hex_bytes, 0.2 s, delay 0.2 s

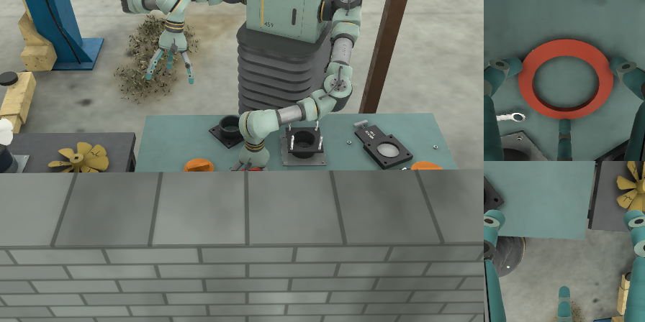R -253 905 1267, -18 94 -29, -92 -6 39, 142, tips 0 -82 147, 71 41 147, -71 41 147. L 33 1104 962, 0 100 0, -98 0 -18, 111, tips 0 66 147, 54 -31 147, -54 -30 147. Base. Camera 1979, 0 73 69, 100 1 0

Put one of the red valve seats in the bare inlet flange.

8008008008008008000008008008008008008008008008007706E06467FA806782537800800800800800800800800800800800800
